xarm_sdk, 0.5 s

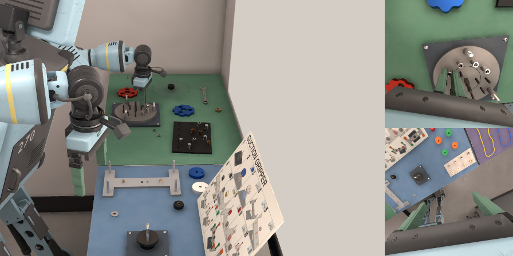R 435 -345 390, 0 0 -100, 0 -100 0, 110. L 228 664 45, -1 1 -100, -1 -100 -1, 12. Base. Camera 833 -1208 1047, -18 85 -50, 97 23 4
right.set_servo_cartesian([435.2, -345.2, 389.9, -180.0, 0.0, 0.0])
right.set_gripper_position(850)
left.set_servo_cartesian([227.7, 664.3, 45.2, -179.5, 0.4, -0.5])
left.set_gripper_position(92)
base.move(0.0, 0.0, 0.0)

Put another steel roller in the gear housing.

right.set_servo_cartesian([435.6, -344.9, 389.9, -180.0, 0.0, 0.0])
left.set_servo_cartesian([228.1, 664.2, 43.8, -179.5, 0.3, -1.0])
left.set_gripper_position(208)
base.move(-0.1, 0.2, 0.0)
